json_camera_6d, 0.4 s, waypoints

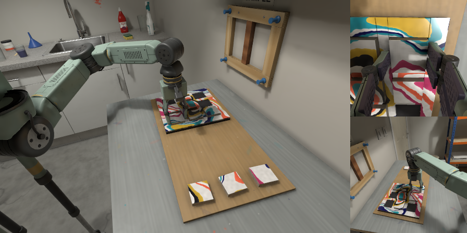R 5 -2 702, 8 80 59, -97 21 -15, 55. Base. Camera 459, -8 -80 -60
{"arm": {"position": [0.005, -0.002, 0.702], "rotation": [0.245, 0.562, -0.790, -0.966, 0.212, -0.148], "gripper": 0.055}, "base": [0.000, 0.000, 0.000]}

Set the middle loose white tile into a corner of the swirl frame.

{"arm": {"position": [0.004, -0.006, 0.700], "rotation": [0.246, 0.563, -0.789, -0.966, 0.214, -0.148], "gripper": 0.068}, "base": [-0.001, 0.000, 0.000]}
